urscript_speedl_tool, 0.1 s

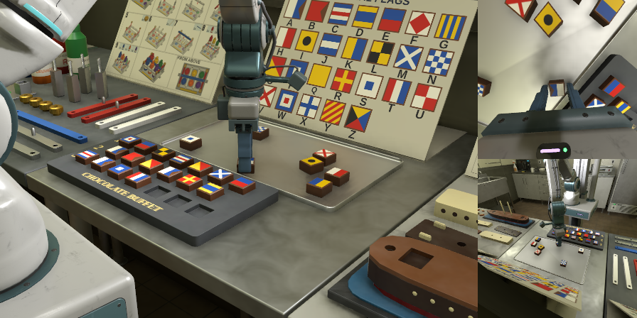R 5 399 898, 0 100 0, -6 0 -100, 38. Camera 423, -1 41 91, 100 2 0

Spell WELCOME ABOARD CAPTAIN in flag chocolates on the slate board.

speedl(in_tool([0.000, 0.000, 0.000, -0.01, 0.00, -0.09]), a=5)
rq_move(255)
